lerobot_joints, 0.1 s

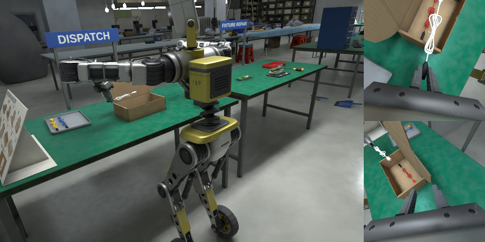R joints 91 58 -88 85 119 -61 -44, 549 -225 223, 29 61 -74, 90 -44 -1, 40. L joints 99 59 -104 102 106 -68 -38, 460 223 153, 7 -33 -94, -97 -23 1, 12. Torso joints 383. Base. Camera -732 777 552, 68 -61 -40, -68 -73 -4
{"right_j1.pos": 91.3, "right_j2.pos": 58.1, "right_j3.pos": -88.0, "right_j4.pos": 85.2, "right_j5.pos": 118.6, "right_j6.pos": -60.6, "right_j7.pos": -43.7, "right_grip.pos": 36, "left_j1.pos": 99.4, "left_j2.pos": 59.2, "left_j3.pos": -103.6, "left_j4.pos": 101.5, "left_j5.pos": 106.2, "left_j6.pos": -67.9, "left_j7.pos": -38.1, "left_grip.pos": 11, "t1.pos": 383.3, "forward.pos": 0.0, "left.pos": 0.0, "turn_left.pos": 0.0}

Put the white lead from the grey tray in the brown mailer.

{"right_j1.pos": 89.6, "right_j2.pos": 54.7, "right_j3.pos": -85.6, "right_j4.pos": 76.7, "right_j5.pos": 125.7, "right_j6.pos": -65.5, "right_j7.pos": -56.2, "right_grip.pos": 36, "left_j1.pos": 97.9, "left_j2.pos": 50.8, "left_j3.pos": -102.4, "left_j4.pos": 99.2, "left_j5.pos": 106.3, "left_j6.pos": -66.7, "left_j7.pos": -38.3, "left_grip.pos": 0, "t1.pos": 381.0, "forward.pos": 0.0, "left.pos": 0.0, "turn_left.pos": 0.0}
